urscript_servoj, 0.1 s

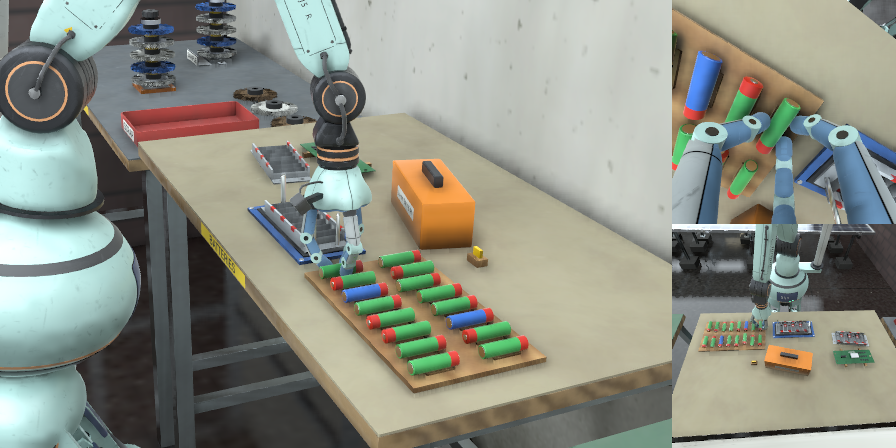R joints 22 26 126 -3 20 -109, 344 -165 24, 0 -7 -100, 0 100 -7, 21, tips 0 -25 147, 14 8 147, -13 8 147. Torso joints 289. Base. Camera -205 -1324 629, 39 83 -39, 91 -42 2
servoj([0.3868, 0.4500, 2.2037, -0.0457, 0.3484, -1.9109])
rq_move(217)
set_thumb([0.000, -0.025, 0.147])
set_index([0.014, 0.008, 0.147])
set_middle([-0.013, 0.008, 0.147])
set_torso([0.289])
set_base([0.000, 0.000, 0.0000])

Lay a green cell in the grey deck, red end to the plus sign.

servoj([0.3859, 0.4516, 2.2030, -0.0441, 0.3480, -1.9124])
rq_move(232)
set_thumb([0.000, -0.023, 0.147])
set_index([0.009, 0.005, 0.146])
set_middle([-0.007, 0.005, 0.146])
